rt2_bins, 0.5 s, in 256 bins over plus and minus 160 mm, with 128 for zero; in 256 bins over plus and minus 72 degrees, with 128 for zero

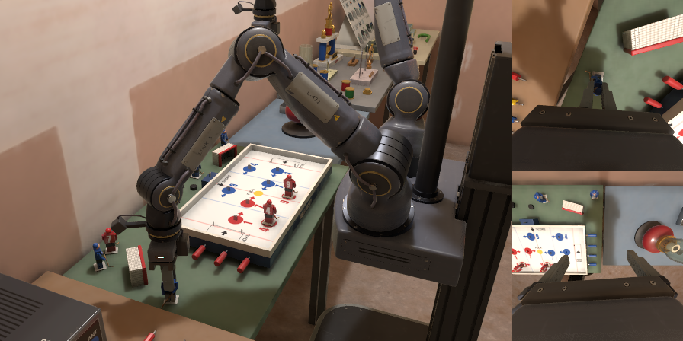R 509 -271 324, 0 0 -100, 7 -100 0, 110. L 426 463 53, 0 0 -100, 36 -93 0, 14. Base. Camera -45 1136 746, 34 -81 -47, -92 -38 0

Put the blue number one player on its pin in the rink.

0 128 128 128 128 128 128 0 127 118 148 128 128 128 254 128 128 128
